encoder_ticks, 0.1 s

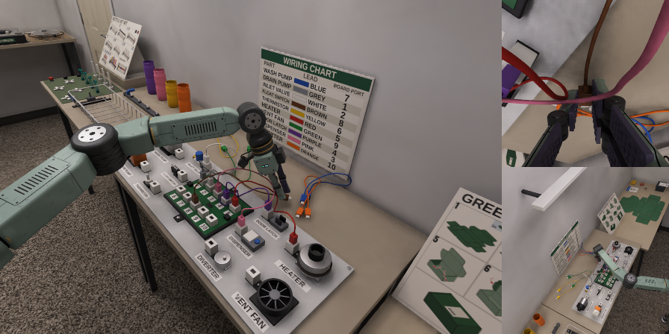R joints -30 100 89 60 73 74 -157, 937 -86 911, 24 -32 -92, 79 61 -1, 15. Torso joints 616. Base. Camera 414 -503 1450, 57 60 -57, 74 -67 3
1712,3184,3065,2726,2873,2887,256,15,616,0,0,2048

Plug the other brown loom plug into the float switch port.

1735,3203,3069,2695,2869,2921,258,0,616,0,0,2048
